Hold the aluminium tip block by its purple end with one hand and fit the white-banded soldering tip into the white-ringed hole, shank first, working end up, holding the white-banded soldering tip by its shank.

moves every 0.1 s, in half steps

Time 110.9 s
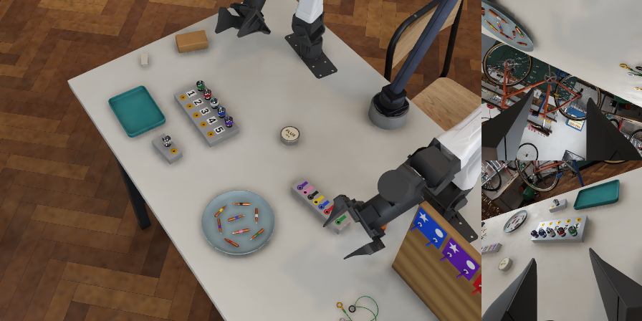C554 R484756544458537417424534554075 L545759387421553469550527418075

L500500500500500500460
R500498490505492506500 L490500510500510493460
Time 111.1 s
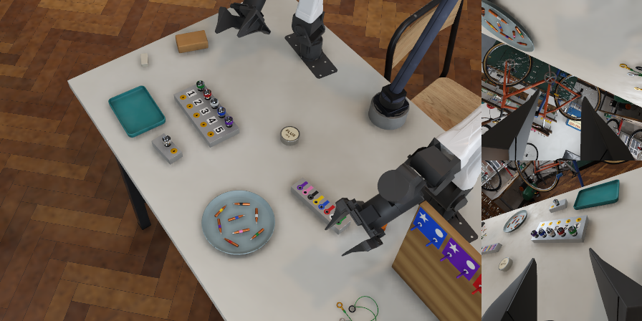C554 R484756544458537417424534554075 L545759387421553469550527418060

R502498476514478515500 L475498523498524484460
R505498459523460528500 L457498539495544474481
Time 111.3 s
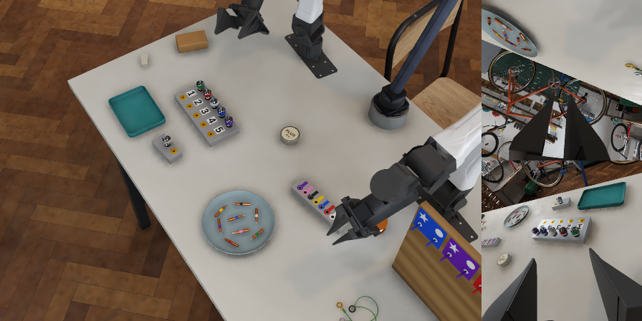C554 R484756542461539416419530551075 L543759389421556474546524414020

R506498444530446540500 L443498554494560465500
R508500434531434549500 L438502561491572462500
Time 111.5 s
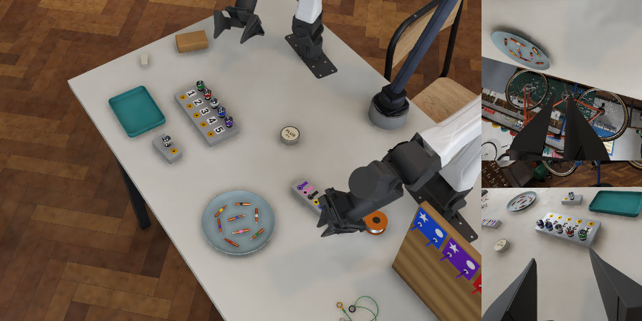C554 R485756537471542414409515539075 L538758394424564487532518407019

R512502429531430552500 L438506561486580461500
R515506429529426556500 L440512554483584463500
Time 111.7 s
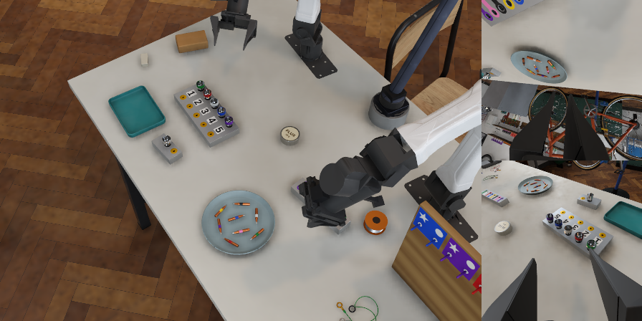C554 R486756529486549414401492511075 L530759401433574505503510401019

R517506433524426557500 L443516547482586469500
R517508435521424559500 L447520542483588473500
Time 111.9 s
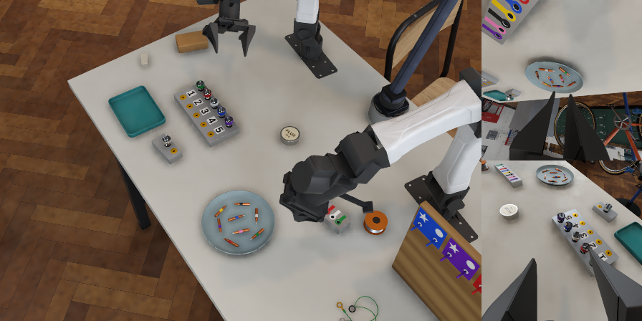C554 R488756522498554416404475486075 L525760405444581518476505403019

R518510437517424560500 L447526542483590477500
R521512437514424559500 L448530541487592482500
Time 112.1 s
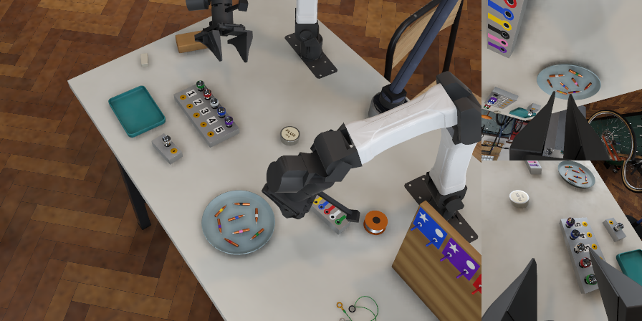C554 R490757517508559420417459462075 L520763409456586527449502414019

R524512438511424559500 L449534538489592488500
R525510437506422558500 L450534537491592494500
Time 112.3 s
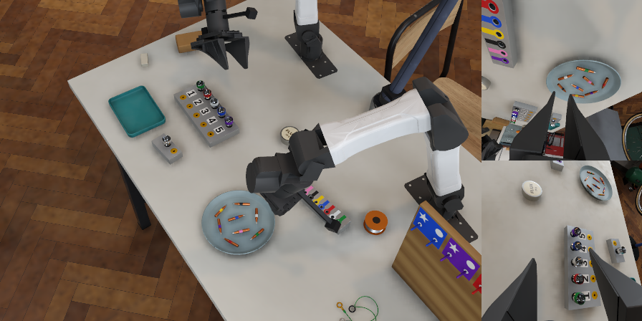C554 R493758511516564425438447442075 L515766412469588536426501433019

R524510438503422558500 L452534536493590500500
R522512442502426553500 L455532531495586504500
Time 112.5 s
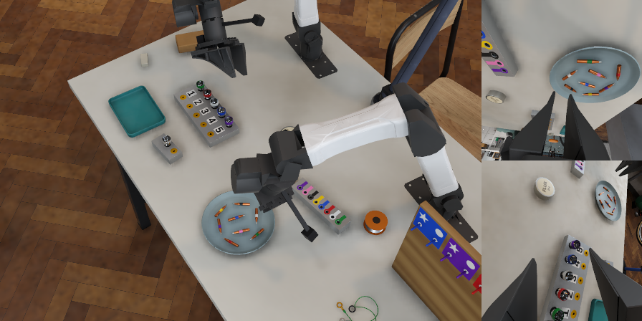C554 R495759505522568430465439429075 L511769415479589541410499457019

R522510449500432547500 L462530523498576507500
R518508457499444538500 L470524517499564508500
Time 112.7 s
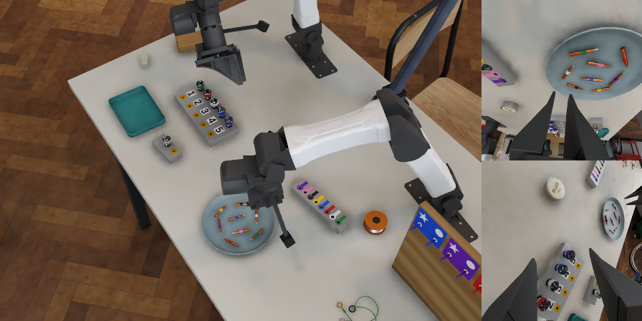C554 R497760500527572436490436424075 L507771417487589544402497479019

R515506464497454530500 L477520512502550509500
R513504473498466521500 L483514507502538509500
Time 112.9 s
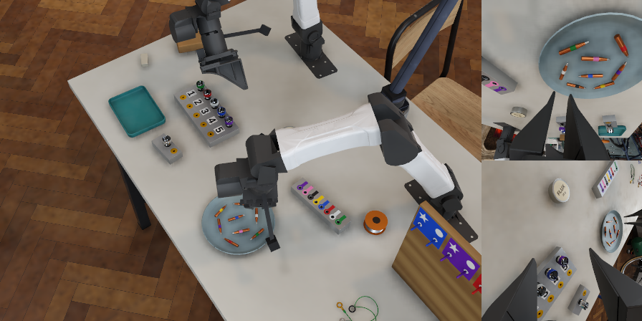C554 R498760497529574439506435424075 L505773418492588546400494494019

R507504482499478516500 L489510506502526506500
R503502490499488508500 L494506502501514504500
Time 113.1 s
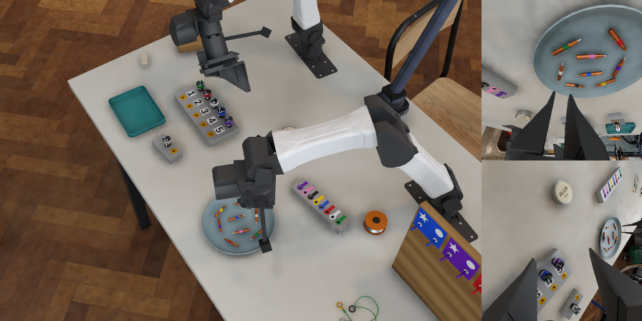C554 R499760496529575440513435425075 L504774418493588547400492501019

R502502496500494503500
L500502503500502500500
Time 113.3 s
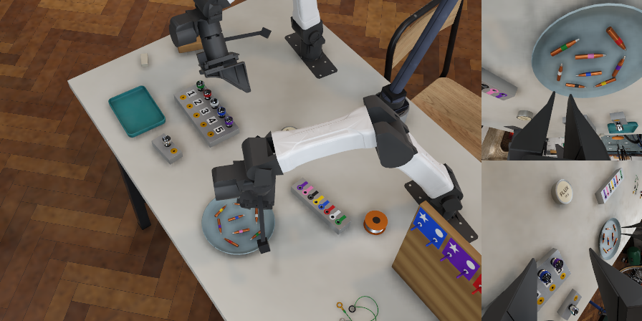C554 R499760495530575441515435426075 L504774419494588547400491503019

hold
hold
hold
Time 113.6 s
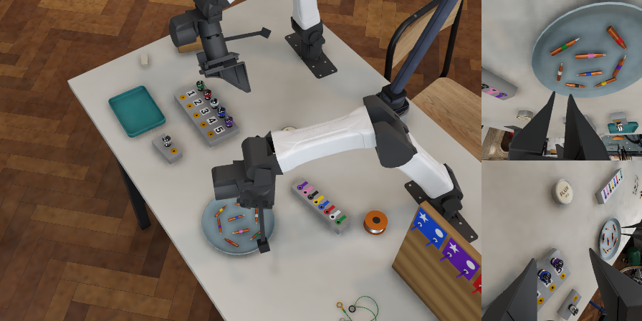C554 R499760495530575441516435426075 L504774419494588547400491503019

L500506500500500497500
L501516502504498495500
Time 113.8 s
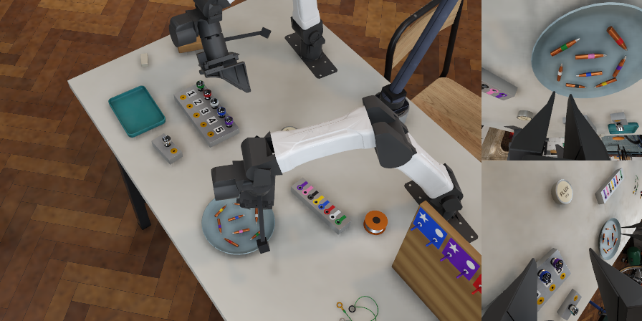C554 R499760495530575441516435426075 L504775419495588547400492503019

L505526506504498492500
L506532511504496489500
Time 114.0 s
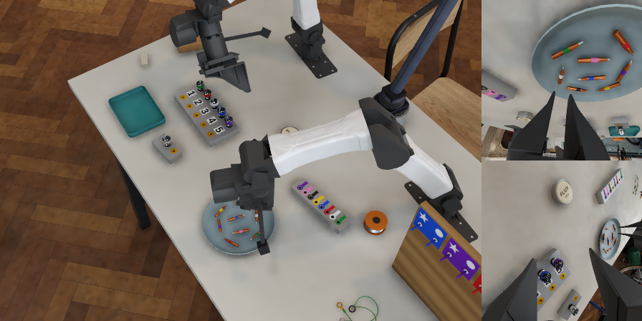C554 R499760495530575441516435426075 L505777419497587548400495502019

L505534506503496490500
L504532505502496493500
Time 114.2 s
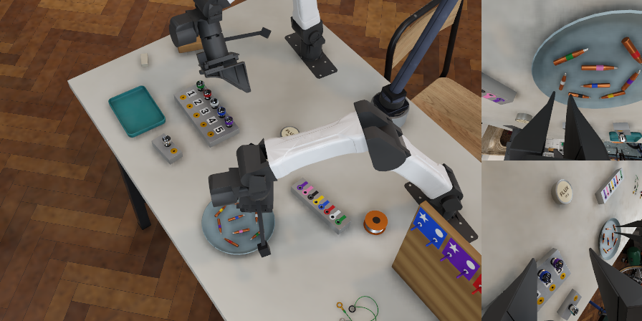C554 R499760495530575441516435426075 L505781420499587549400498501019

L502528503
L500524503502500499500
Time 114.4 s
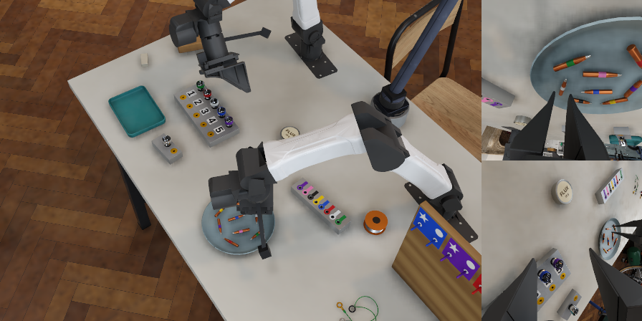C554 R499760495530575441516435426075 L505783420499587549400499500019

L498518501
L498512501
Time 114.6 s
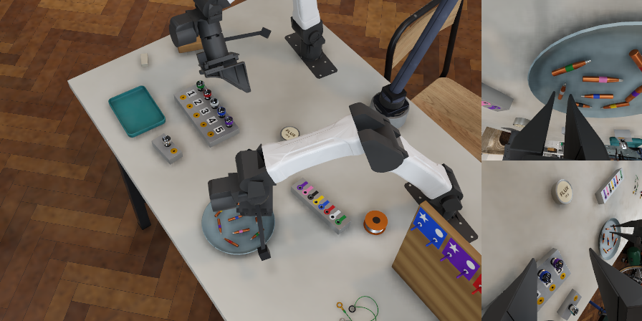C554 R499760495530575441516435426075 L505784420499587550400499500019

L498508501
hold
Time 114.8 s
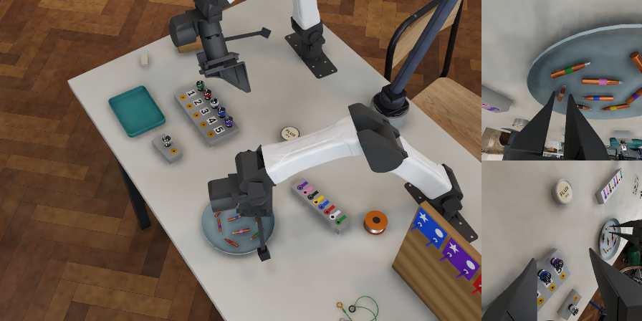C554 R499760495530575441516435426075 L505785420499587550400499500019

hold
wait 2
L498504501500500500481
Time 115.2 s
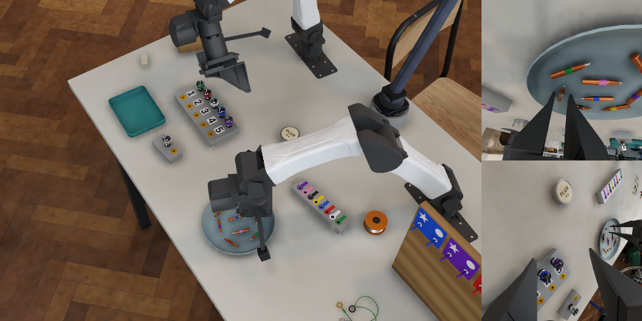C554 R499760495530575441516435426075 L505785420499587550400499500019

hold
hold
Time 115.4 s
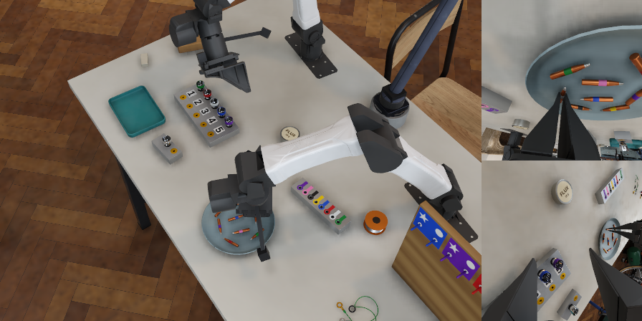C554 R499760495530575441516435426075 L505785420499587549400499500005

L501502502
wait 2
R503504490499488508500 L507482500494504502500
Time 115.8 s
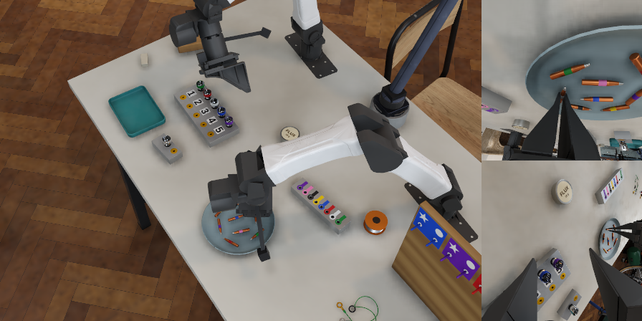C554 R499760495530575441516435426075 L505785420499587549400499500005

R506510478497474517500 L516456498485508504500
R508516464496460525500 L520426497471514511500
